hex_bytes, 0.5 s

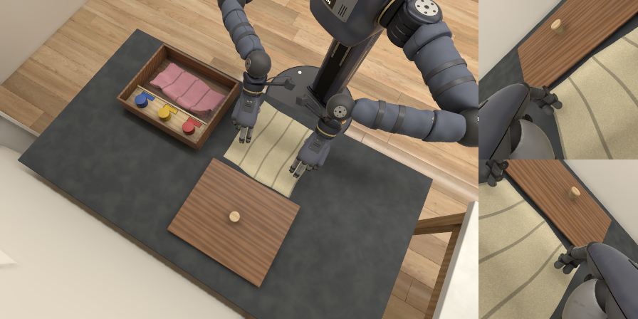R 39 824 391, -1 100 0, -29 0 -96, 74, tips 15 2 124, 24 91 126, 6 92 125, -10 40 66, -21 39 60. L 206 825 277, 1 100 -2, 54 1 84, 75, tips 15 -2 124, 24 -92 125, 6 -92 125, -10 -40 66, -21 -39 59. Base. Camera 870, 1 95 32, 100 -1 0

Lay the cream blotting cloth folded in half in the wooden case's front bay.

80380396C7EE7FE7E53938008008008008008008008008008008008008008008007FF8079708067FB7D938A8008008008008008008008008008008008008008008007FE8007FD
